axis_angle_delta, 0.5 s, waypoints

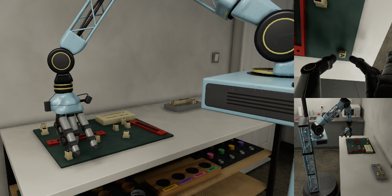R 596 367 68, -5 1 -100, -99 10 5, 37, tips 0 -31 176, 30 125 157, 0 29 178, -30 125 157. Base. Camera -106 765 395, 64 -74 -21, -75 -66 2

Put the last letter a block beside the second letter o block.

position: 0.0 0.0 -2.8; rotation: -0.07 -0.23 -0.97 2.1; gripper: 2.1; thumb: 0.0 0.8 0.0; index: 0.0 0.0 0.0; middle: 0.0 -0.9 0.0; ring: 0.0 0.0 0.0
base: 0.0 0.0 0.0
